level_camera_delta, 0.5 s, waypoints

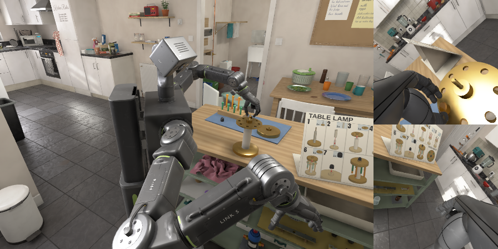R 252 453 343, 0 100 0, 99 0 16, 81, tips 13 -10 103, 18 89 104, 3 90 105, -11 90 102, -24 88 86. L 338 455 1005, 2 100 0, -89 2 46, 23, tips 13 -21 104, 20 -57 105, 6 -57 105, -9 -34 55, -18 -34 49. Base. Camera 1476, 0 45 89, 100 1 0

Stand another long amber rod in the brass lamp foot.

R500500501 L506456575500486500502t500501500i500500500m500500500r500500501l501500500 B500500499
